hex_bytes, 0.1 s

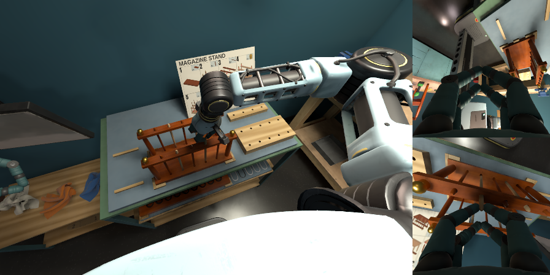R -11 437 304, -15 97 20, -81 0 -58, 4, tips 19 -10 131, 19 11 131, -19 6 130, -19 -6 130. L -448 369 104, 59 79 -14, 24 0 97, 0, tips 19 8 130, 19 -5 130, -19 -7 130, -19 6 130. Base. Head -16 57. Camera 1472, 0 84 55, 100 0 0

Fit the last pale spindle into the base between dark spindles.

80A7FF82D800800800FF2800800800800800800800800800800800800800800800800800800FFF80080080080080080080080C801800800800800800800800800
